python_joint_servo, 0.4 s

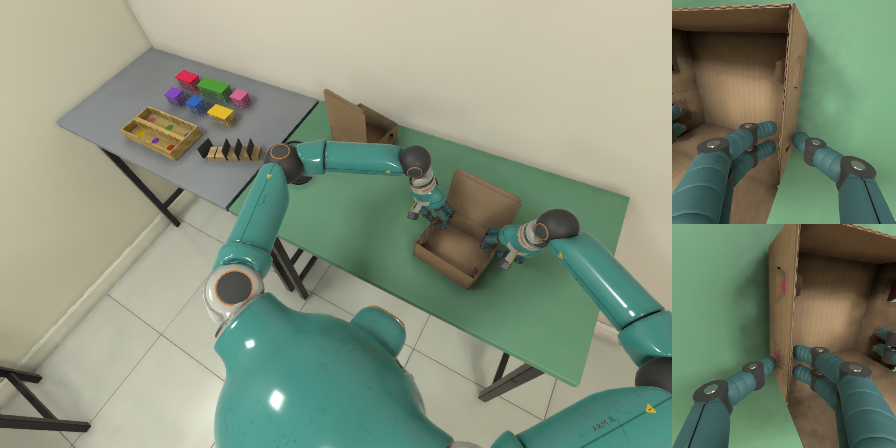R joints 91 54 -79 91 -80 63 142, 529 -91 955, 11 34 -93, -5 94 33, 15, tips 0 -17 145, 12 16 146, -12 16 146. L joints 89 50 -74 90 -87 69 148, 527 74 954, 12 -28 -95, 2 96 -28, 16, tips 0 17 145, 12 -16 146, -12 -16 147. Torso joints 481. Base. Camera 9 -126 1811, 35 41 -84, 62 -77 -13
right.servo_j([1.583, 0.944, -1.374, 1.584, -1.395, 1.097, 2.475])
right.gripper.move(0.015)
right.move_thumb(0.000, -0.017, 0.145)
right.move_index(0.012, 0.016, 0.146)
right.move_middle(-0.012, 0.016, 0.146)
left.servo_j([1.547, 0.870, -1.284, 1.579, -1.511, 1.203, 2.591])
left.gripper.move(0.016)
left.move_thumb(0.000, 0.017, 0.145)
left.move_index(0.012, -0.016, 0.146)
left.move_middle(-0.012, -0.016, 0.147)
torso.move(0.481)
base.move(0.000, 0.000, 0.000)

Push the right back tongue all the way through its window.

right.servo_j([1.600, 0.930, -1.392, 1.588, -1.421, 1.113, 2.511])
right.gripper.move(0.016)
left.servo_j([1.545, 0.870, -1.284, 1.578, -1.510, 1.202, 2.590])
left.gripper.move(0.017)
left.move_thumb(0.000, 0.018, 0.145)
base.move(0.000, 0.000, 0.001)
